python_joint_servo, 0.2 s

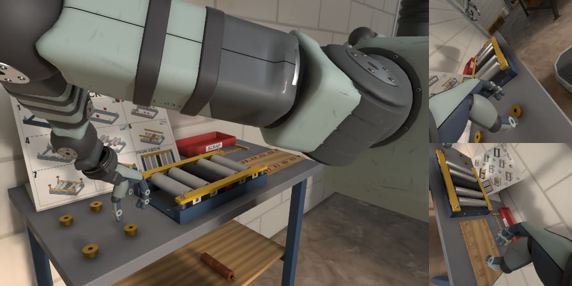R joints 153 90 53 126 75 -7 -74, 402 -336 190, 0 1 -100, 91 42 0, 31, tips 13 18 104, 20 61 105, 6 61 105, -8 34 55. L joints 124 60 35 105 28 -29 -114, 448 254 60, -1 0 -100, -26 97 0, 47, tips 13 -9 104, 20 -69 105, 5 -69 105, -8 -34 55. Torso joints 713. Base. Camera -49 521 375, 67 -69 -29, -71 -70 2
right.servo_j([2.675, 1.572, 0.920, 2.205, 1.301, -0.125, -1.290])
right.gripper.move(0.031)
right.move_thumb(0.013, 0.018, 0.104)
right.move_index(0.020, 0.061, 0.105)
right.move_middle(0.006, 0.061, 0.105)
right.move_ring(-0.008, 0.034, 0.055)
left.servo_j([2.162, 1.046, 0.606, 1.840, 0.489, -0.498, -1.986])
left.gripper.move(0.047)
left.move_thumb(0.013, -0.009, 0.104)
left.move_index(0.020, -0.069, 0.105)
left.move_middle(0.005, -0.069, 0.105)
left.move_ring(-0.008, -0.034, 0.055)
torso.move(0.713)
base.move(0.000, 0.000, 0.000)

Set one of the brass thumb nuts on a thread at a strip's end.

right.servo_j([2.676, 1.573, 0.921, 2.205, 1.302, -0.126, -1.290])
right.move_thumb(0.013, 0.017, 0.104)
left.servo_j([2.106, 1.031, 0.599, 1.822, 0.440, -0.476, -2.006])
left.move_index(0.020, -0.068, 0.105)
left.move_ring(-0.008, -0.033, 0.055)
